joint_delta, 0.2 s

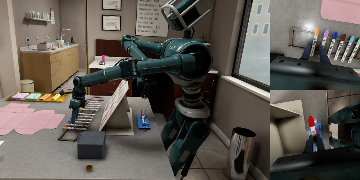R joints 100 4 -110 125 -86 83 22, 242 -39 161, 2 -28 -96, -99 -11 1, 12. L joints 83 14 -110 49 -86 60 -149, 635 134 77, 19 -3 -98, -10 -100 1, 28. Torso joints 450. Base. Camera 375 1177 547, -6 -96 -28, -100 4 5

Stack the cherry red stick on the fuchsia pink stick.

R446450460450461475559488 B500500500
